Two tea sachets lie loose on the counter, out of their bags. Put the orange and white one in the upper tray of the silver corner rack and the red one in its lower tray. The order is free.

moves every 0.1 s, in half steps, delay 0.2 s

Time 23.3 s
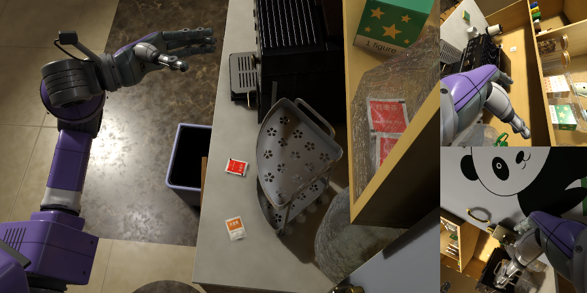C564 R487674210509490599600501491096t515488623i521606624m504606625r487607622e416734134 L477627360596483477472460413096t515512623i521394624m504394625r487393622e399692370

hold
Lm500502500
Li498500500m500519499r500511501
Li496500500m500544485r500542494
Li495500500m502555462r502563467
Lm502541456r503551448
Li498500500m502517469r503523456
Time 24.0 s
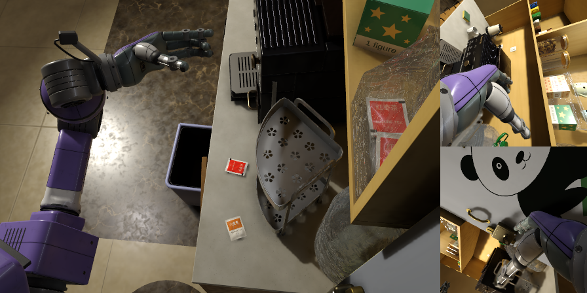C564 R487674210509490599600501491096t515488623i521606624m504606625r487607622e416734134 L477627360596483477472460413080t515512623i517394624m504439609r488438613e399692370

hold
Lm500501494r500500492
Li500501500m500500496r500499496
L501512502503502501500t500494501i500506501
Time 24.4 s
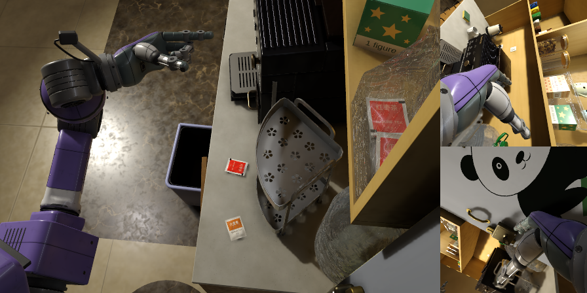C564 R487674210509490599600501491096t515488623i521606624m504606625r487607622e416734134 L477627360596483477472460413072t515512623i516395624m506456578r490461570e399692370

L502532503506506503500t500489501i500511501
L502556508511510507500t500488501i500514501
L504576511515512510500t500487500i500514500
L505590513518516510500t500487500i500513500
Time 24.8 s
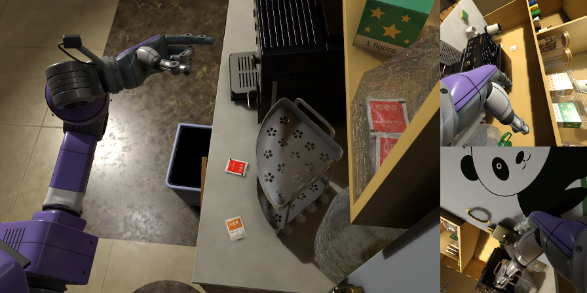C564 R487674210509490599600501491096t515488623i521606624m504606625r487607622e416734134 L478634361595487473470464412056t515502624i516406625m506456575r490460566e403701371

L507598512519518512500t500487500i500513500
L507598512520520514500t500487500i500511500
L505602513522520515500t500490500i500505500
L504598511522520515500t500498500i500503500
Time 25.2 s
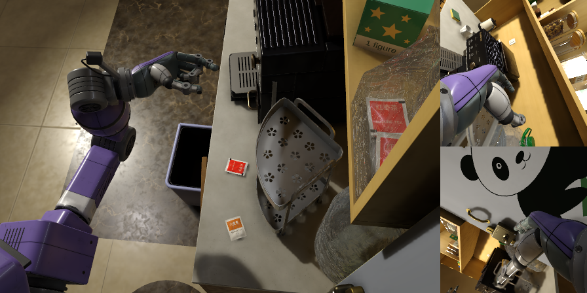C564 R487674210509490599600501491096t515488623i521606624m504606625r487607622e416734134 L479655364591500459460473412032t515486624i516423625m506456575r490460566e413724366

L507598512522520515500t500498500
L505600513522520515500t500498500i500505500m500500499
L505602513522520515500t501483497i501517497m500500497r500500497
L507600512522520515500t500496500i500503500m500501500r499500500
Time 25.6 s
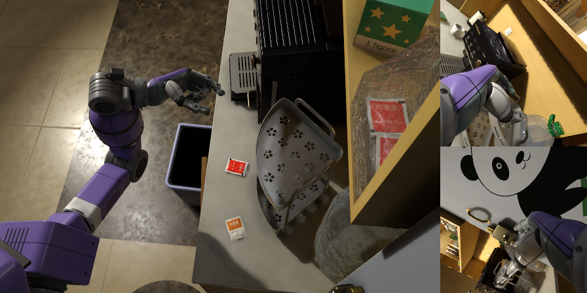C564 R487674210509490599600501491096t515488623i521606624m504606625r487607622e416734134 L479678366583517447449483415026t515482624i516426625m506456574r490460566e414740359

L507598512521518513500t500503500i499495500m500500501
L507602512520520514500r500500501
L506600510521520516500
L506600510522520515500
